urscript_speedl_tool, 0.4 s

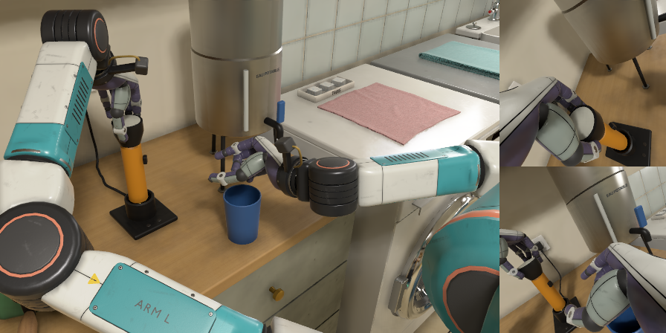R -53 412 656, -93 36 12, 8 -11 99, 26, tips 15 17 122, 15 78 123, 7 37 87, -8 31 78, -18 32 70. L -221 371 725, 0 100 -1, -7 -1 -100, 49, tips 15 -14 122, 21 -78 123, 4 -78 123, -12 -71 120, -27 -72 108. Camera 581, 0 53 85, 100 0 0

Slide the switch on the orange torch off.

speedl(in_tool([0.000, 0.000, 0.000, 0.00, 0.00, 0.00]), a=5) # right
rq_move(185) # right
set_thumb([0.000, 0.000, 0.000]) # right
set_index([0.000, 0.000, 0.000]) # right
set_middle([0.000, 0.000, 0.000]) # right
set_ring([0.000, 0.000, 0.000]) # right
set_little([0.000, 0.000, 0.000]) # right
speedl(in_tool([0.000, -0.002, 0.071, 0.00, 0.00, 0.00]), a=5) # left
rq_move(161) # left
set_thumb([0.000, 0.000, 0.000]) # left
set_index([0.000, 0.000, 0.000]) # left
set_middle([0.000, 0.000, 0.000]) # left
set_ring([0.000, 0.000, 0.000]) # left
set_little([0.000, 0.000, 0.000]) # left
